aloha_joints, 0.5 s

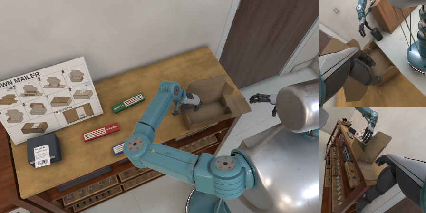R joints -25 61 -6 121 103 -22 -58, 331 -233 850, 20 37 -91, 62 67 41, 96, tips 15 -26 115, 21 119 116, 4 119 117. L joints 64 42 -70 98 94 -65 -50, 438 120 899, -1 0 -100, 10 100 0, 44, tips 15 -21 124, 21 -74 125, 3 -86 130. Torso joints 326. Base. Camera -41 516 1964, 45 -23 -87, -40 -91 3
[1.122, 0.733, -1.226, 1.703, 1.644, -1.135, -0.878, 0.46, 0.015, -0.021, 0.124, 0.021, -0.074, 0.125, 0.003, -0.086, 0.130, -0.444, 1.070, -0.104, 2.120, 1.792, -0.386, -1.020, 1.00, 0.015, -0.026, 0.115, 0.021, 0.119, 0.116, 0.004, 0.119, 0.117, 0.326, 0.000, 0.000, 0.000]

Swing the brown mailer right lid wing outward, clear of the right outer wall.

[1.063, 0.567, -1.300, 1.606, 1.505, -1.026, -0.805, 0.40, 0.015, -0.021, 0.124, 0.021, -0.074, 0.125, 0.004, -0.074, 0.126, -0.210, 1.074, -0.132, 2.251, 1.076, -0.576, 0.060, 1.00, 0.015, -0.015, 0.122, 0.021, 0.097, 0.126, 0.004, 0.097, 0.125, 0.326, 0.000, 0.000, 0.000]
